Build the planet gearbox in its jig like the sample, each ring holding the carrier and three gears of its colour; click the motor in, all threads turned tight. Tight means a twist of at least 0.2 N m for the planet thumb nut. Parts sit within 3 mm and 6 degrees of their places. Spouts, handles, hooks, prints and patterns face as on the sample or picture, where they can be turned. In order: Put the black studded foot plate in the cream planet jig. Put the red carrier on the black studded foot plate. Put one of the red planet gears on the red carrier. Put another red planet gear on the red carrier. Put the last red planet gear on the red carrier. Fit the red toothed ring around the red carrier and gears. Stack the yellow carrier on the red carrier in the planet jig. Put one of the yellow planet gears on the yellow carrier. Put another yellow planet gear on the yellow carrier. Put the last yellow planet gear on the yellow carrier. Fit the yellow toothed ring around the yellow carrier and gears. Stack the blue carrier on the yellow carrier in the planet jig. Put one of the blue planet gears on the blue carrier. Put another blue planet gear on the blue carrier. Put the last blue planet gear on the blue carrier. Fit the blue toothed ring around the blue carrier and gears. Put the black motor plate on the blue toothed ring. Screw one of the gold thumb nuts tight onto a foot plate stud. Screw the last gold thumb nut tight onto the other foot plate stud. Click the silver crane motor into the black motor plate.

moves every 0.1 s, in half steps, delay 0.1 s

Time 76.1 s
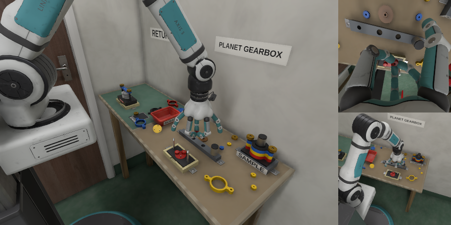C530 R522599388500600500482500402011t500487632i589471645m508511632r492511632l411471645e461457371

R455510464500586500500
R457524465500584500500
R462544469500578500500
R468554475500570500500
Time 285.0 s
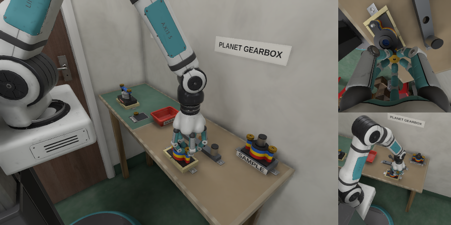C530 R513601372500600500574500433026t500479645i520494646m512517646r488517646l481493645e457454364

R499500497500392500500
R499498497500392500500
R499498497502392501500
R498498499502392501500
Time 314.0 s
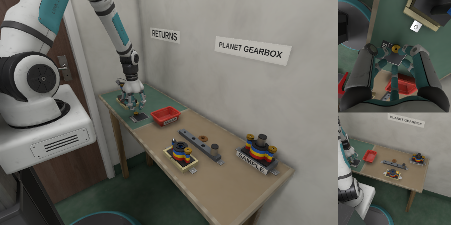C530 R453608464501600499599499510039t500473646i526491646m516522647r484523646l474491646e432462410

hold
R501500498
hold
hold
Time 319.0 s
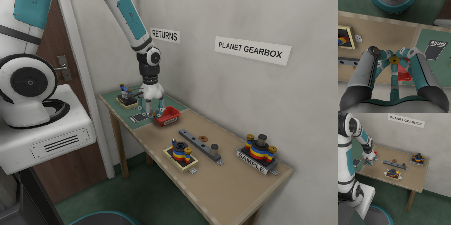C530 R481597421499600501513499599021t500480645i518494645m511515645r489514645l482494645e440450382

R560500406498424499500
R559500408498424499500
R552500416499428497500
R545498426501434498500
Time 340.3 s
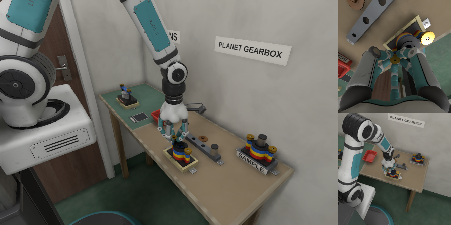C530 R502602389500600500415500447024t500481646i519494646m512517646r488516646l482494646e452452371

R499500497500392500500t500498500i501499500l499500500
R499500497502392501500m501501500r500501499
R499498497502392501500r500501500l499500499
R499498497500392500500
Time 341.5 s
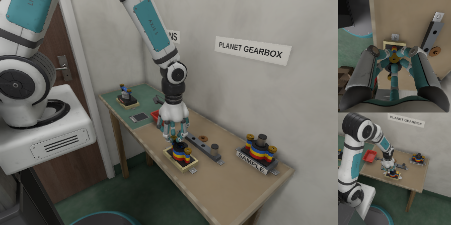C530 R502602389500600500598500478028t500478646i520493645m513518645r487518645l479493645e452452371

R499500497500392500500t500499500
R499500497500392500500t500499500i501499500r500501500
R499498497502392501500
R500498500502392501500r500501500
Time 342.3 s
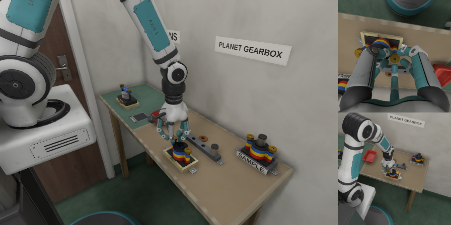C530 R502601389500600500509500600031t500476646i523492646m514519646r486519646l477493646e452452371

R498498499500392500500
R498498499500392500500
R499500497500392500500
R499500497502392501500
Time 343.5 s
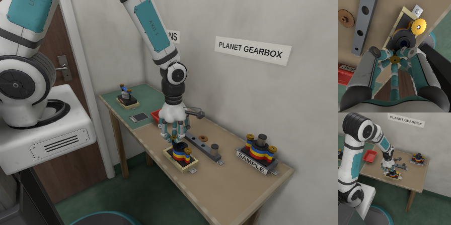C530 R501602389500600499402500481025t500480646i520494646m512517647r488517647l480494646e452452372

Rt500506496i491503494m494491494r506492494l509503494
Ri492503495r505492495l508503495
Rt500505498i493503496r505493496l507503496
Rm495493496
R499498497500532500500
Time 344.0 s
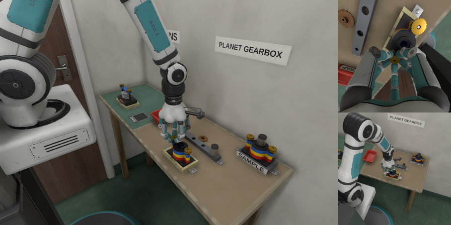C530 R501602389500600499402500481022t500481645i518494645m511515646r489515645l482494645e452452372

R499498497500576500500
R499498497500600500500
R500496500501606498500t500506496i491503495m493491494r506491494l510502495
R500496500501608498500t500507496i490504495m492490494r507490494l511503495
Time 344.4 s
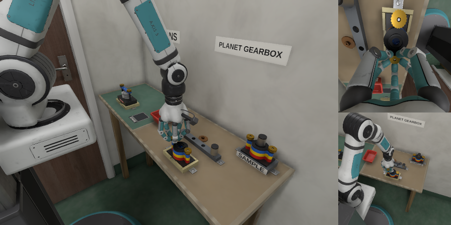C530 R501602389500600500406500535022t500482646i518494645m511515646r489516646l482495645e452452372

R499498497500608500500t500508496i489505494m491490493r507489493l512503494
R499498497500608500500
R499498497500608500500
R498498499500608500500
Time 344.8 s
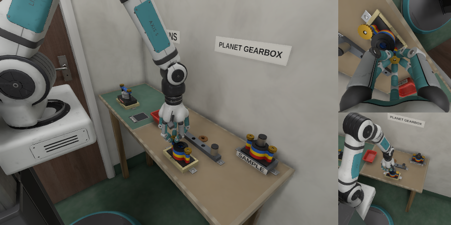C530 R502602389500600500451500587021t500482645i518494645m511515646r489515645l483494645e452452371

R498498499500610500500
R499498497500608500500
R499498497500608500500
R501496498500608500500
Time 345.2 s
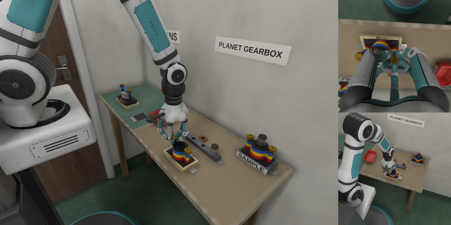C530 R501602389500600500537500593021t500482645i518494645m511515646r489515645l483494645e452452372

R500496500500608500500
R500498500500608500500
R499498497500608500500
R499498497500608500500
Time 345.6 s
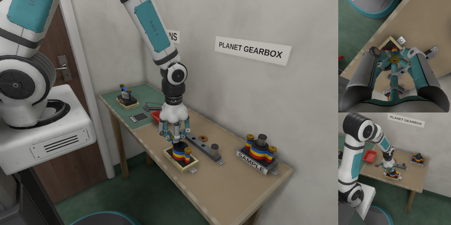C530 R501602389500600500592500538021t500482645i518494645m511515645r489515645l483494645e452452372

R499498497501608498500
R501498498501608498500
R501496498500608500500
R499498497500608500500
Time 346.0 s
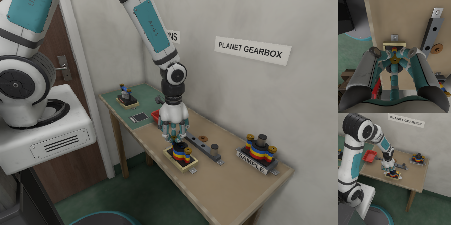C530 R502602389500600500592500461021t500482645i518494645m511515646r489515645l483494645e452452371

R498498499500608500500
R498498499500608500500
R501498498500610500500
R501498498500608500500
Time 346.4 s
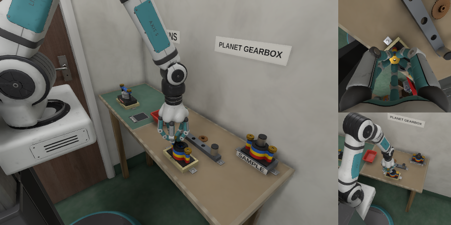C530 R501602389500600500536500407021t500482645i518494645m511515645r489515645l483494645e452452372

R499496497500608500500m492489493r507490494l511505493
R499496497498608499500
R498498499498608499500
R498498499501608498500
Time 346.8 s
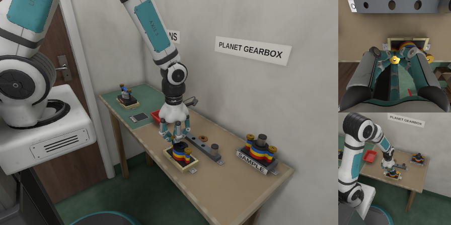C530 R501602389500600500458499409021t500482645i518494645m511515646r489515645l483495645e452452371

R499498497501608498500t500507496i491504495m492490493r506491494l510503494
R499496497500576500500t500503499i496502498m496496498r503496498l505502498
R500494500500532500500t500499500i501500500m500500501r500500501l501500500
R500492500500476500500m500501500r500501500l499500500
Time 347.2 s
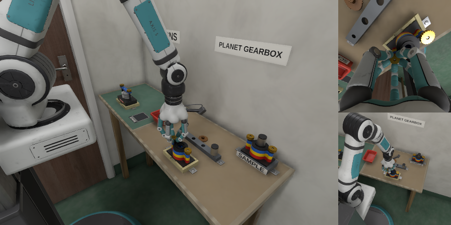C530 R501602389500600500413500451022t500481646i518494645m511516646r489516646l482495645e452452371

R499494497500426500500m500500499r499500499
R499498497500400500500t500499500i500500499m500500499r500500499l499500500
R499500497500392500500t500498500i501499500m501501499r499501499l498500500
R498500499500392500500m501501500
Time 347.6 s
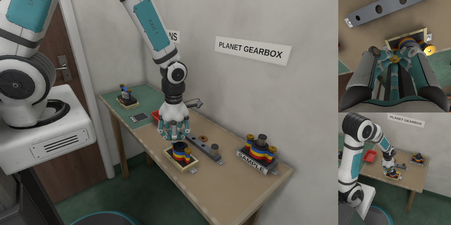C530 R502601389500600500450500414025t500480646i519494645m512517646r488516646l481494645e452452371

R499498497500392500500
R499498497502392501500t500499500
R499498497502392501500t500498501i502500501m501501501r499501501l499499501
R499500497500392500500l498499501
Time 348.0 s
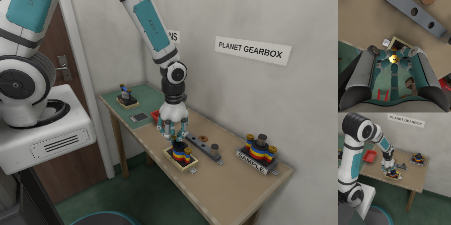C530 R502601389500600500527500404027t500479646i520493645m512517646r487517645l480494645e452452371

R499498497500392500500t500498501i502500501m501502501r499502501
R498498499500392500500i502499501
R498498499500392500500m501501500l499499500
R499500497500392500500
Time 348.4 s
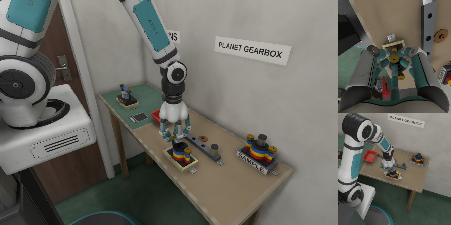C530 R501601389500600500588500452031t500477647i522493646m513519647r486519646l478493646e451452371

R499500497502392501500
R499498497502392501500
R499498497500392500500
R499498497500392500500
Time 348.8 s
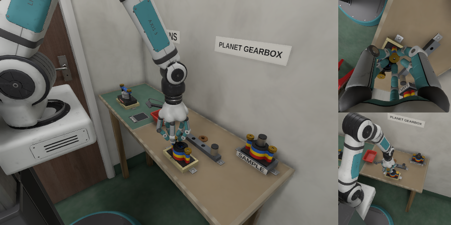C530 R501601389500600500596500529032t500476647i522492647m514519646r486519646l478493646e452452371

R500498500500392500500
R500498500500392500500
R499498497500392500500
R499498497500392500500
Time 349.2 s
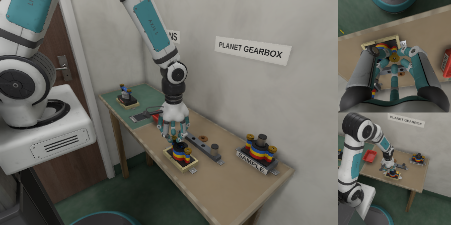C530 R502601389500600500546500589032t500476647i522492647m514519646r486519646l478493646e452452371

R499498497500392500500
R498500499500392500500
R498500499500392500500
R499498497500392500500
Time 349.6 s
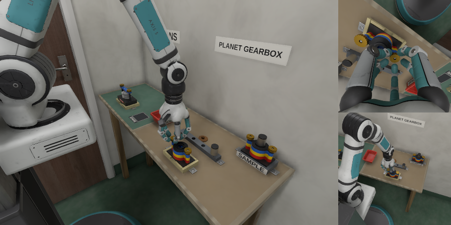C530 R501602389500600500468500595032t500476647i522492647m514519646r486519646l478493646e452452371

R499498497502392501500
R499498497502392501500
R499498497500392500500
R499498497500392500500
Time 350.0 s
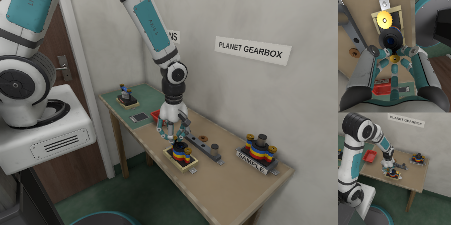C530 R501601389500600500410500543032t500476647i522492647m514519646r486519646l478493646e452452371

R498500499500394500500t500501500
R500500500502424501500t500504500i496501500m498497500r502497500l503501500
R499502497502466501500t500505500i496502500m497496500l504501500
R499502497i496502500r502497500
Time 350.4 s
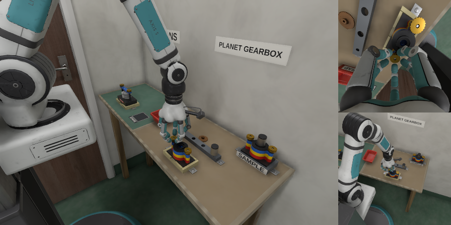C530 R502602389499600500402499481028t500479647i521493647m513518647r487518646l479493646e452452371

Rt500502499i498501499m499498499l502501499
Rt500505497i493502496m496495496r504495497l506502497
Rt500508496i489503494m493491494r506491495l510503495
Rt500507497i490503495m494492495r506492495l509503496
Ri491503496
Rr505493496l507502496
R499498497501520498500
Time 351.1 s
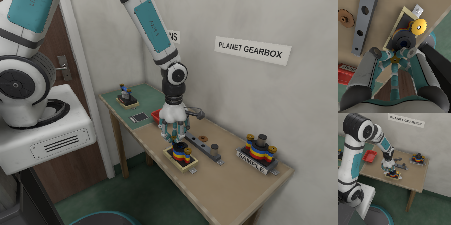C530 R501602389499600500402499481022t500482646i518494646m511516646r489516646l482494645e452452371

R499498497501562498500
R501498498500594500500
R500498500500604500500
R498498499498606499500t500508496i489504494m493490494r506491494l510503495
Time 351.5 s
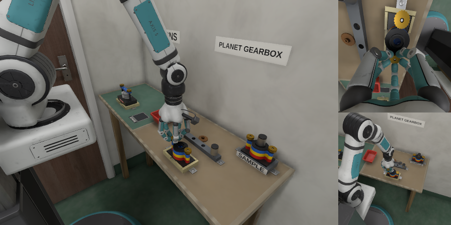C530 R501602389500600500402500520022t500482646i518494646m511516646r489516646l482494645e452452371

R499498497500606500500t500509495i487504493m492489493r507489493l512503494
R499498497500606500500
R501498498500606500500
R500498500500606500500m491489493
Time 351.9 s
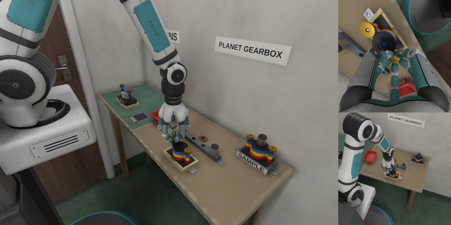C530 R501602389500600500444500583021t500482646i518494646m512515646r489515645l483495645e452452371

R498498499500606500500
R498498499500606500500
R501498498500608500500
R501498498500608500500
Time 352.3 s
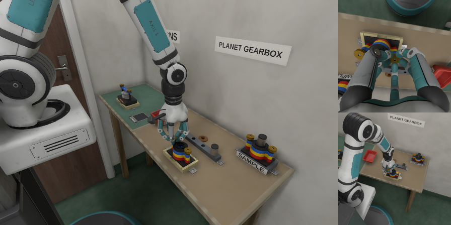C530 R501602389500600500528500596021t500482646i517494646m511515646r489515645l483495645e452452372

R498498499500606500500
R498498499500606500500i487506492l512502494
R501498498500606500500i488506493m492491494r506491494l511502494
R501498498500606500500t500506497i492504495m495494496r504494496l507501496
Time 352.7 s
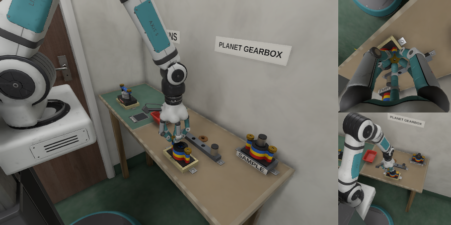C530 R501602389500600500588500548021t500482646i517494646m511515646r489515645l483495645e452452372

R501496498501580498500t500503498i496502498m497497498r502497498l503500498
R499494497501538498500t500499500i499500500m499500500r500499500l500500501
R499494497500482500500i500501500m499500500r499500500l499500500
R498496499500432500500i501500500m500501500r499500500
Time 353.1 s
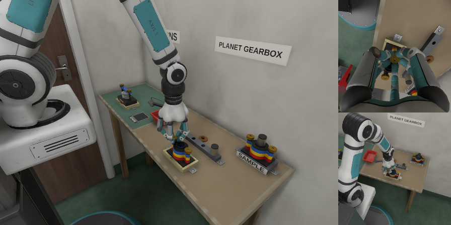C530 R501602389500600500600500506023t500481646i518493646m512516646r489516646l481494646e452452371

R498498499500404500500t500500499l500500499
R499498497500396500500t500499500i502499500m501502500r499502500l499499500
R501498498500396500500t500498500l498499500
R501500498500396500500r499501500
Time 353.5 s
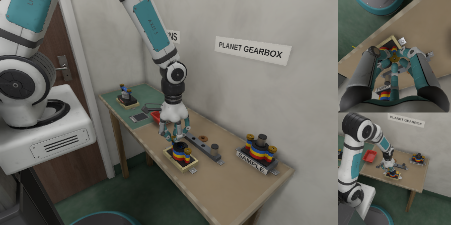C530 R501601389500600500573500568025t500480646i520493646m512517646r488517645l481494645e451452371

R499500497500396500500l499500500
R499498497500396500500t500499500i501500500
R498498499500408500500
R498504499500446500500l500500501
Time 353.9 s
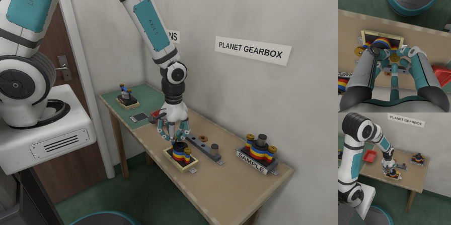C530 R502601389500600500506500600028t500478646i521493646m513518646r488517645l479494645e452452371

R499506497i501500500m501501500r499501501l499499501
R499504497t500499500
hold
Rl499500500
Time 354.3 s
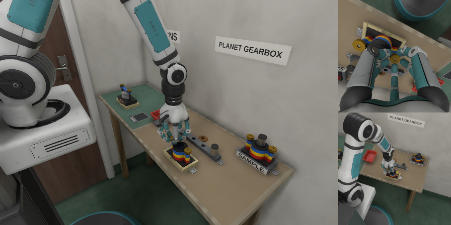C530 R502603389500600500491500600029t500477646i522492646m513518646r487518646l479493646e452452372

Rt500502500i498501500m499499500r501499500l501501500
Rt500504500i496502500m498497500r502497500l504501500
hold
Rt500501500i498501499m499499500l502500500
Rt500503498i494502496m497496497r503496497l505502497
Rt500506497i490503494m494492495r506492495l509503495
Rr505493495l508503495
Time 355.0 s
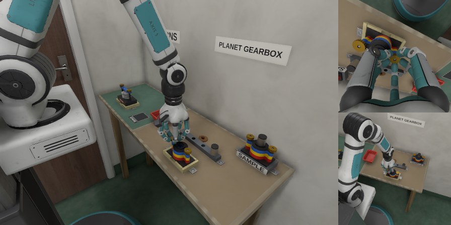C530 R501603389500600500491500600024t500480646i519494646m512516646r489516646l482494646e452452372

Ri491503496m496494496
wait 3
Rt500505497i491503495
Rt500509495i486505492m492489493r508490493l512504493
Rt500510494i484505491m492488492r508489492l513504492
R499496497500514500500
R499496497500536500500t500509495
R498498499500550500500
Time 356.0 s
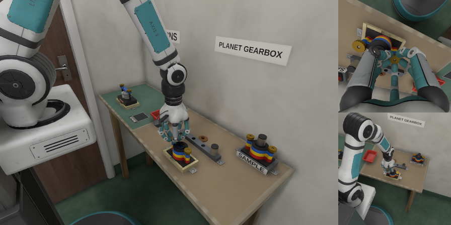C530 R501603389500600500493500600021t500481645i518494645m511515645r490514645l483494645e452453372

R498498499500554500500t500510495i485507491m490489493r507488493l514503493
R498498499500556500500t500512494i483509489m488488491r508485491l516503491
R499496497500556500500t500513492i480510487m486486489r509483489l519503489
R499496497501554498500t500515491i479511486m485485487r510482487l520503487
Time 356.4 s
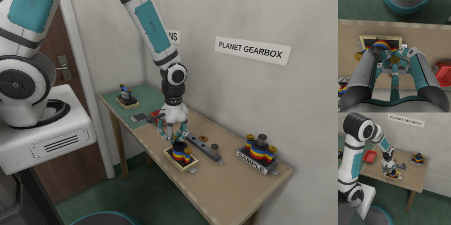C530 R501603389500600500533501594021t500481645i517492645m512514645r491515645l483495645e453453372

R500496500501554498500
R500498500500554500500t500514492r510481487
R498498499500554500500i480511486l520502488
R498496499500554500500
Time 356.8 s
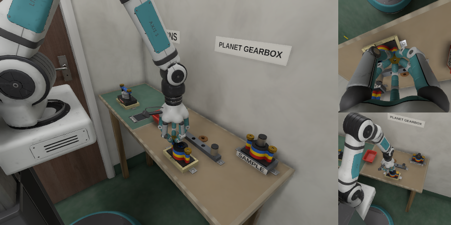C530 R502603389500600500567500574020t500482645i517493645m512514645r491515645l483495644e453453372

R498496499500554500500
R499498497500554500500
R499496497501556498500
R498496499501556498500i480512486m484485487r509481487l521501488
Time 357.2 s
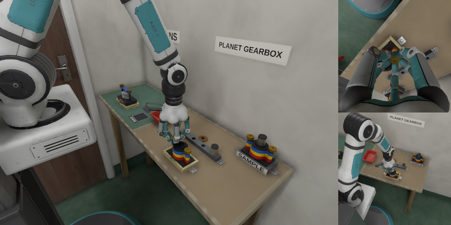C530 R501603389500600500590501543020t500482645i517493645m512514645r491515645l483495644e453453372

R498498499500554500500
R500498500500544500500
R500496500500530500500
R498496499500522500500i481513486m484486488r507480488l521499488
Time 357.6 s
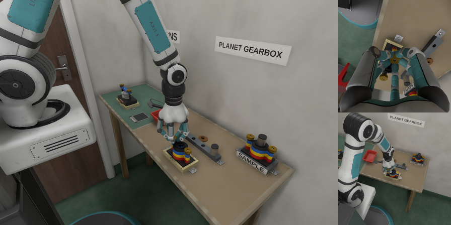C530 R501603389500600500600500510020t500482645i517493645m512514645r491515645l483495645e453453372

R498496499501520498500
R498496499501520498500
R499496497500520500500
R499496497500530500500i481514486m483486487r507479487l522498488
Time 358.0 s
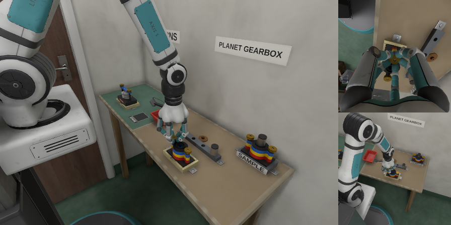C530 R501603389500600500600500494020t500482645i517493645m512514645r491515645l483496645e452452372

R498498499500544500500
R498498499500542500500
R500496500500530500500
R500496500501522498500i482515486m483487487r506478487l522497487
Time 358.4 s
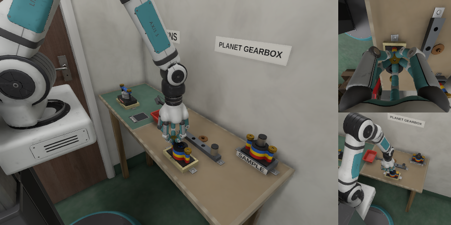C530 R501603389500600500595500467020t500482645i517493645m512514645r491515645l483496645e453453372

R498498499501520498500
R499498497500520500500
R499496497500520500500
R499498497500500500500
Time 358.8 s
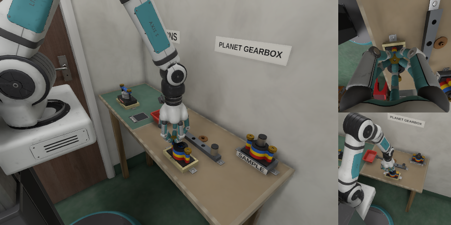C530 R501603389500600500589500454020t500482645i518494645m512514645r490515645l483495645e453453372

Rm482487487l520502488
Rr508480487l519504489
Ri481512487l519506489
hold
Ri481509488m486485488r510482488l518506489
Rt500507497i491506495m492493495r504491495l509503495
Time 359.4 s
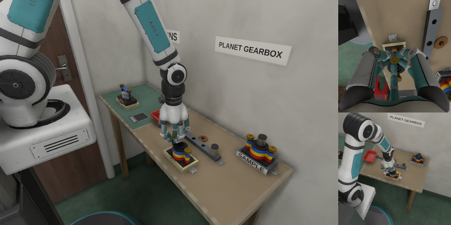C530 R501603389500600500589500455020t500482645i518495645m511515645r488513645l485491645e453453372

Rt500499500i500501500m499500500r500499500l500499500
Ri501500500m500501500r499500500
Rr499500500l500499500
Rt500500499i500501499m500501499r499500499l500500499
Rt500500499i500501499
Rr499501499l500500499
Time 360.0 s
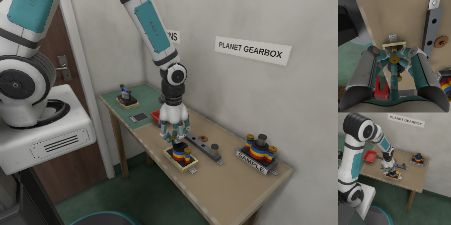C530 R501603389500600500589500454025t500479645i520494645m512516645r487515645l482490645e453453372

Ri500501499
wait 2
Rt500498500i502500500m501502501r499501501l498499500
Rt500497500i503499501m502503501r499502501l497498500
Rt500497500i502499500m502503500l497499500
Rt500497501i503498501m502503501r498504501l496500501
Rl496501501
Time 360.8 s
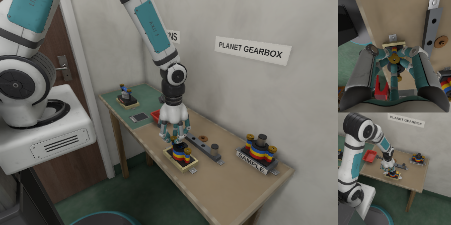C530 R501603389500600500589500454029t500477645i522494645m513518645r486517645l480489645e453453372

hold
hold
R498490499t500499500i502499500m501502500r499503501
R501480498500502500500t500498501i502499501r499503501l498501501
R503470497
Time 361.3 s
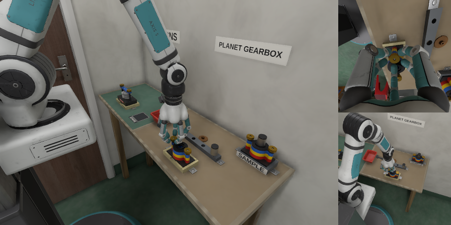C530 R501602389500600499589500454035t500474646i524492646m515520646r484520646l476490646e452452372

R508466496m501501501r500502501l498501501
R525476493t500499500i501500500
R547490490500498500500r500501500
R574498486
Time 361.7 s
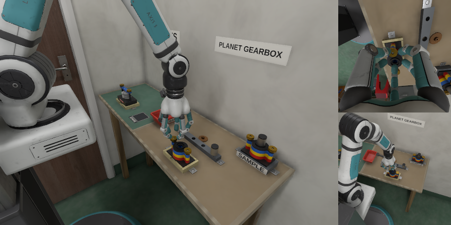C530 R504596389500600499589500454039t500473647i526492647m516522647r484522647l474491647e449450370

R590500483500498500500
R599500480503498499500
R601500480501496498500
R590508483
